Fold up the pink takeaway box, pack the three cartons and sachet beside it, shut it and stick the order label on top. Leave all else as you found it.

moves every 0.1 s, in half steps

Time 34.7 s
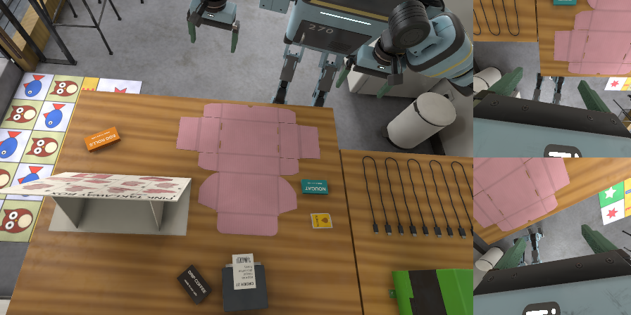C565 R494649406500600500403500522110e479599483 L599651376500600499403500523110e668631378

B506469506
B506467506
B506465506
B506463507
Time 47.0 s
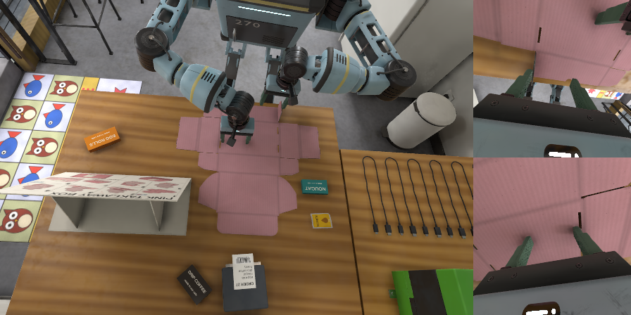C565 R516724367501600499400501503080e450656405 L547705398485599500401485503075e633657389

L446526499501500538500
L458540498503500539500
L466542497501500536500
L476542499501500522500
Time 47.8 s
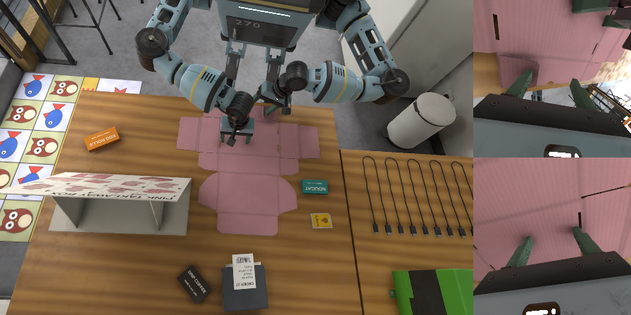C565 R516724367501600500400501503080e450656405 L537712397458591502409458504075e638667393

L546424456498510471500
L558462433498506469500
L564506414498500473500
L566534404499496480500
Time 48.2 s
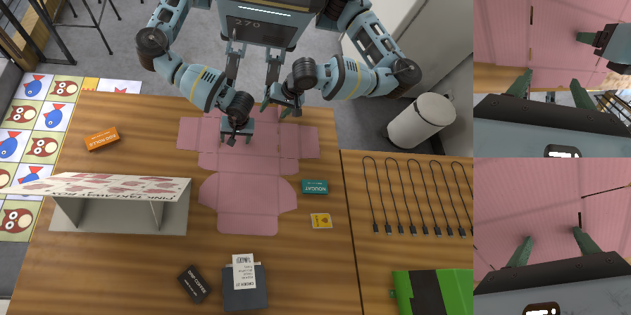C565 R516724367501600500400501503080e450656405 L549703384478597501403478508075e639657392

L562546401498496484500
L556548399500496486500
L551544396500494488500
L544542397499496490500e483502492
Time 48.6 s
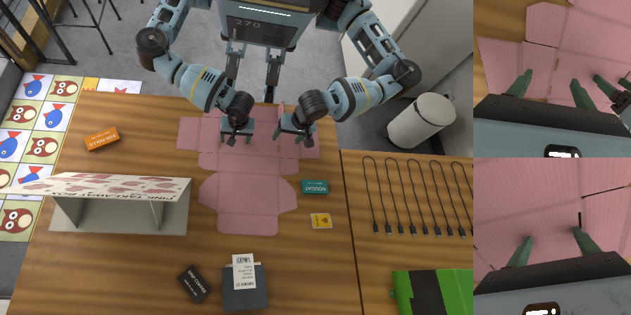C565 R516724367501600500400501503080e450656405 L561713362488599501401488505075e639659392

L538540402499498490500
L526542427499498492500
L514544454
L505534476498500498500
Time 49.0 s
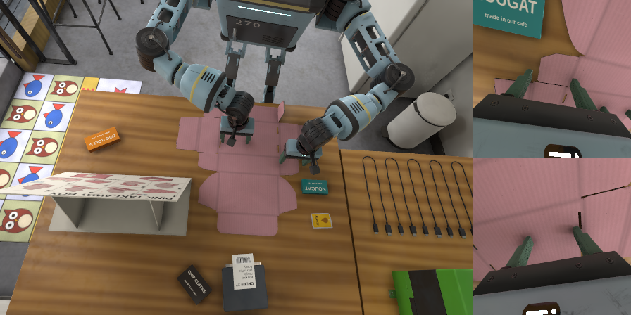C565 R516724367501600500400501503080e450656405 L567722346493600501400493504075e634661390

L501524492
hold
hold
L488508498
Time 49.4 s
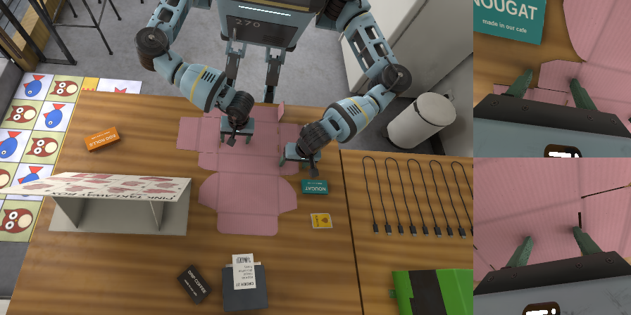C565 R516724367501600500400501503080e450656405 L568723345495600500400495503075e633661390

L478506499
L474504500
L480504499
L488500500
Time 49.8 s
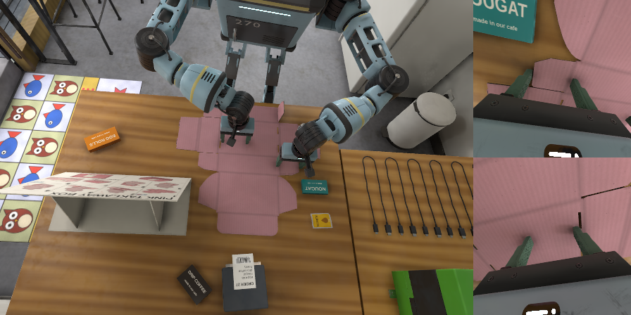C565 R516724367501600500400501503080e450656405 L565723345496600500400496503076e630662389

L492494499
L494484499
L490474501
L484466500
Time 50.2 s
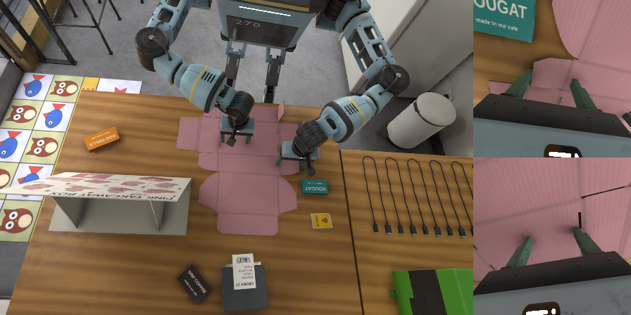C565 R516724367501600500400501503080e450656405 L564720345495600500400495503076e631660389

L478458501
L466454499
L454456500
L443464500
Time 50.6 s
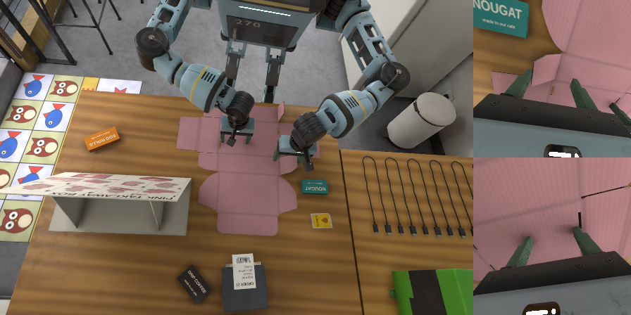C565 R516724367501600500400501503080e450656405 L559710345495600500400495503077e627656387

L435474501499500506500
L431486501500500518500
L431498501502502533500
L437514500501500538500
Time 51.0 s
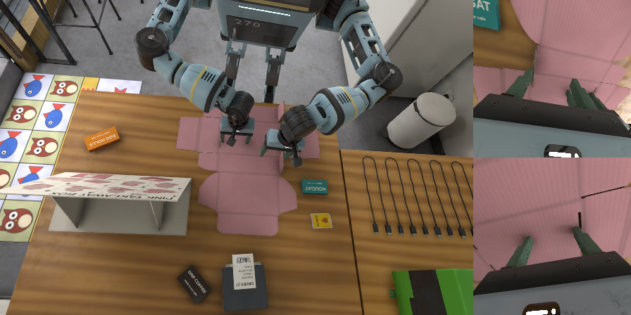C565 R516724367501600500400501503080e450656405 L545705346484599500401484504075e620656385

L446528499501500538500
L458542500503500537500
L466544499501500534500
L474542498499500522500
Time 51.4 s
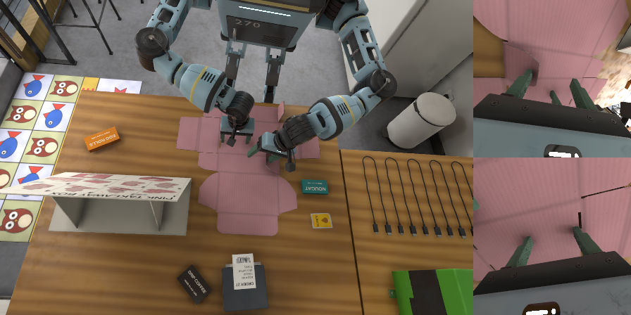C565 R516724367501600500400501503080e450656405 L535712346459591502409459503075e623666387

L484538500
L495498503500498500500
L511452510499494496500e517466496
L529424524498488486500
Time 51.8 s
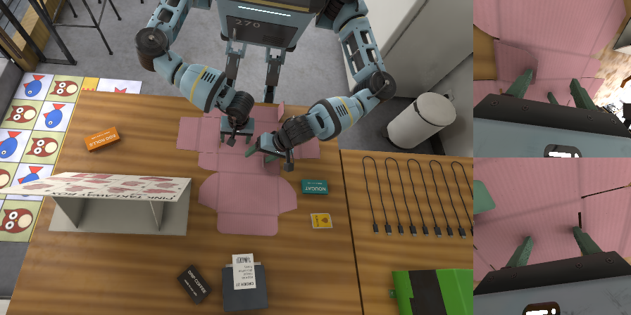C565 R516724367501600500400501503080e450656405 L534711347457590500410457502075e624665387

L549422541497486475500
L579452543500488470500
L608486537504494470500
L619510532506500473500
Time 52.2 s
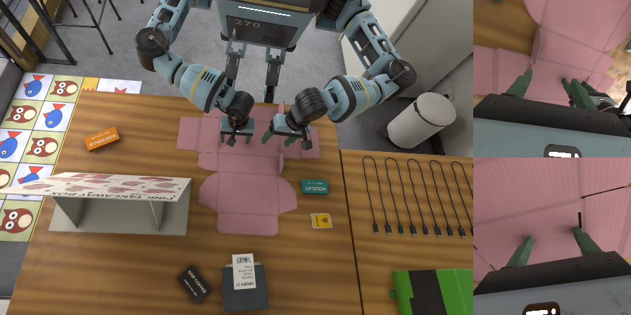C565 R516724367501600500400501503080e450656405 L551700356476597496403476494075e635655390

L619524532505504476500
L616536534505506480500
L612544537506508485500e570504548
L598556540504510488500e568506552
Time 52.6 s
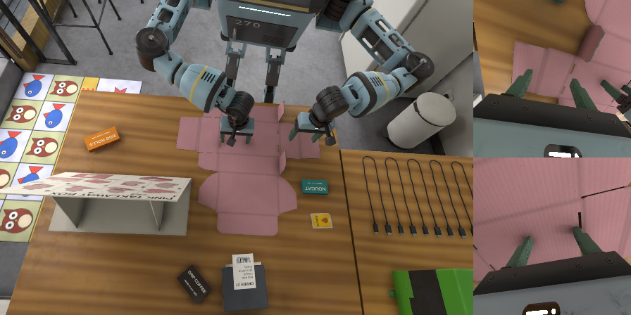C565 R516724367501600500400501503080e450656405 L576707364491600499400491498075e650655399

L580566537501510494500
L551568527
L526560514502504498500
L510544503
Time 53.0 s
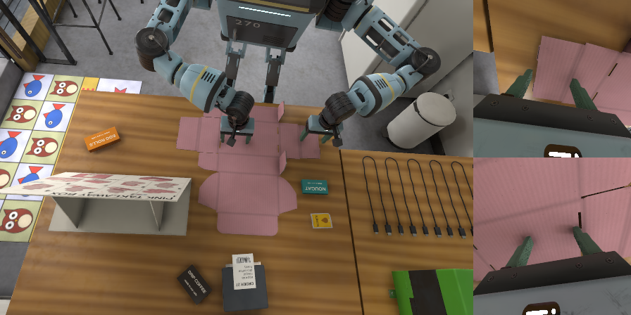C565 R516724367501600500400501503080e450656405 L589721370494600500400494503075e659659407

L502526500500500500500
L500512498
hold
hold
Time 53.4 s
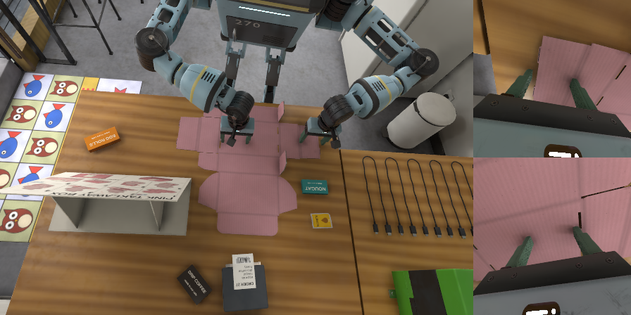C565 R516724367501600500400501503080e450656405 L589723370494600500400494504075e659660407

L490506499
L482506500
L480504499
L484504498
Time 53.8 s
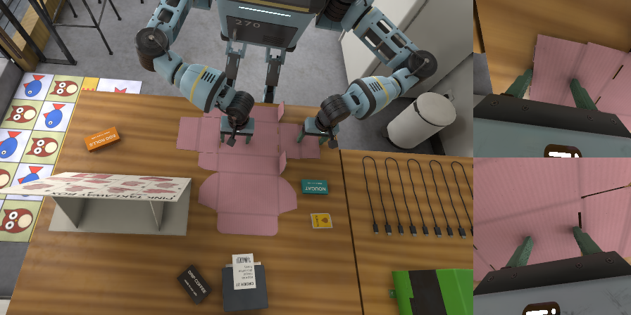C565 R516724367501600500400501503080e450656405 L587723370495600500400495503076e658661406

L490498499
L492490499
L490476499
L486464498
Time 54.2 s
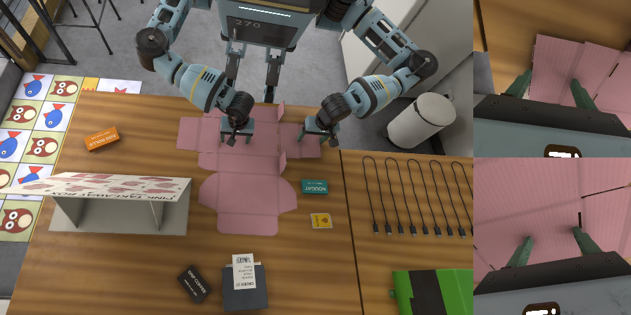C565 R516724367501600500400501503080e450656405 L586720370495600500400495503077e658660406

L478456497
L470454498499502504500
L462458499499502508500
L462468499500502512500e491486491
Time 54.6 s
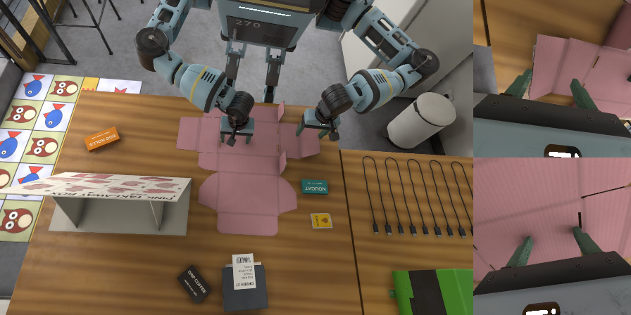C565 R516724367501600500400501503080e450656405 L582710370493600500400493503077e656657403

L496492497500502514500
L533518496500500514500
L543552496
L529570496
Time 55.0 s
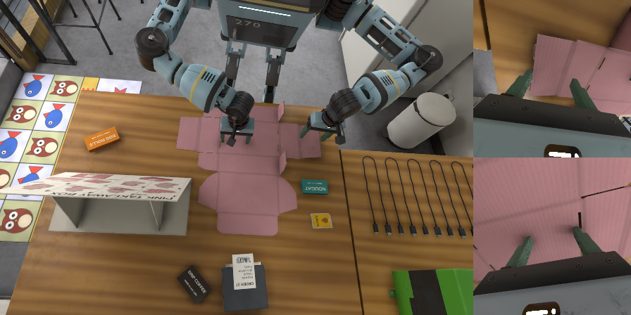C565 R516724367501600500400501503080e450656405 L587717370486599500401486504075e661658409

L504546499501500506500
L482504500500500512485
L472466498499500520500
L468444500500500526471
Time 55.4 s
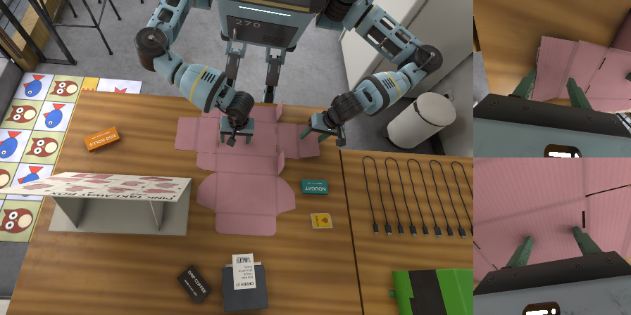C565 R516724367501600500400501503079e450656405 L585716370476597501403476503055e663659411

L470456498501500524500
L476480497500502518500
L488494498501500510500
R498520500 L496498499501500504500
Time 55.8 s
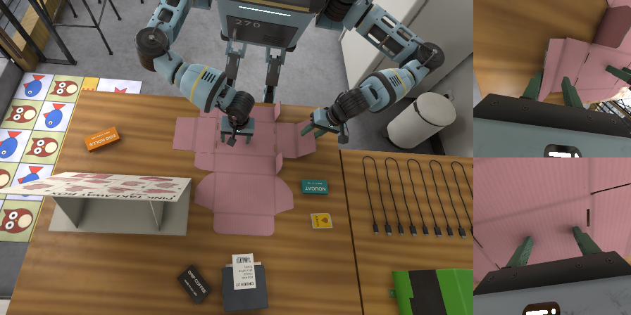C565 R517724367501600500400501503080e450656405 L581711370466594501406466503040e664659413

hold
L496502497500500500460
hold
hold
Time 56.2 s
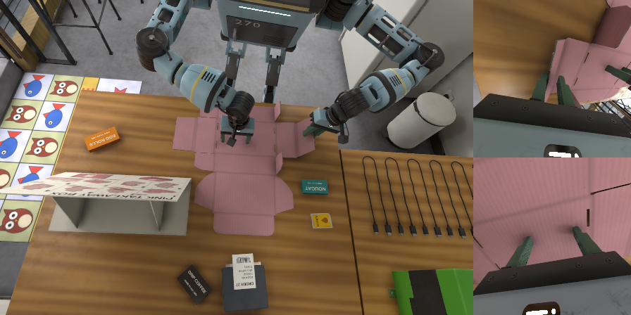C565 R517724367501600500400501503080e450656405 L581711370466594501406466503014e664659413

hold
hold
hold
L504502499
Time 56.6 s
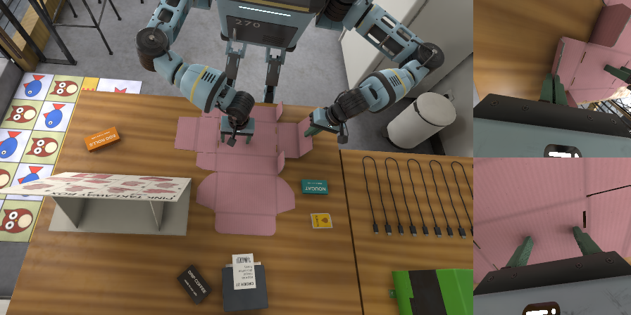C565 R517724367501600500400501503080e450656405 L580711370465594501406465504003e664659413

hold
hold
hold
L492472499
L478442499e487476480
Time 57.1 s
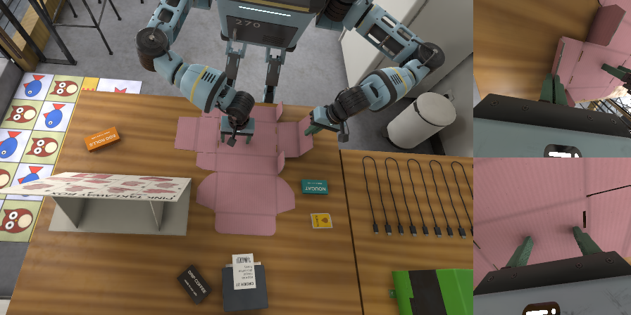C565 R517724367501600500400501503080e450656405 L579707370466594501406466503003e664658412

L456434500e472476466
L437442500e460480456
L423458500e454486453
L423478500
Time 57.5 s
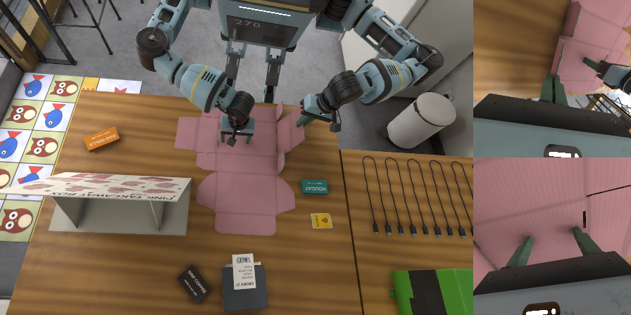C565 R517724367501600500400501503080e450656405 L567694371467595501406467503003e656653403

L448496499
L478506499501500504538
L496508497
hold
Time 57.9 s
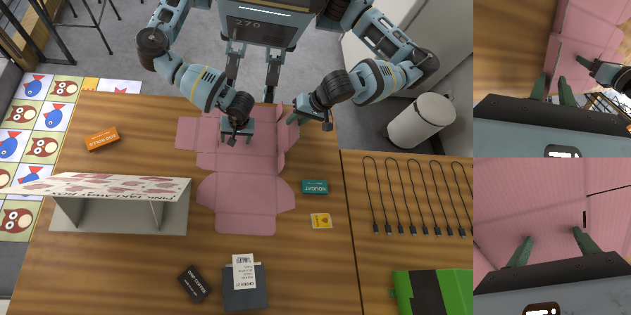C565 R517724367501600500400501503080e450656405 L562694371466594501406466503032e652653400

hold
hold
hold
L502496498
L515460496
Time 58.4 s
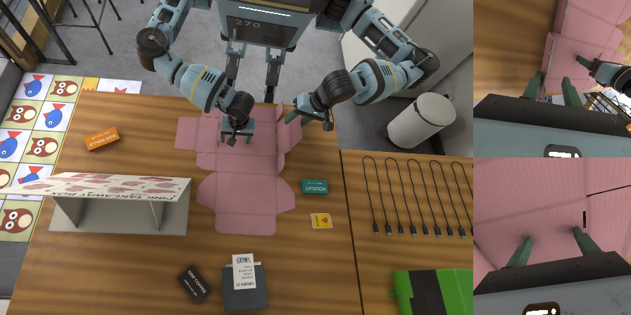C565 R517724367501600500400501503080e450656405 L563693371466594502406466503041e652653400

L525428495
L519446496
L506482499
hold
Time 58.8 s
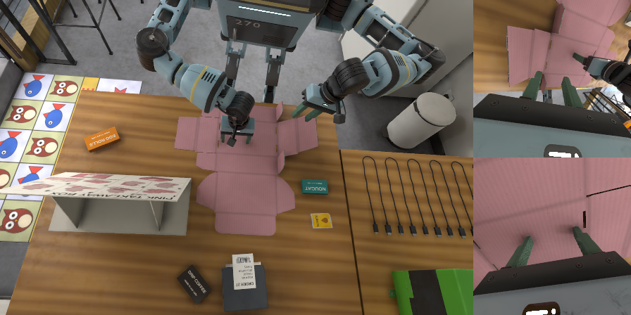C565 R517724367501600500400501503080e450656405 L566683371466594501406466503041e654649401

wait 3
L499504496
L499504494
hold
hold
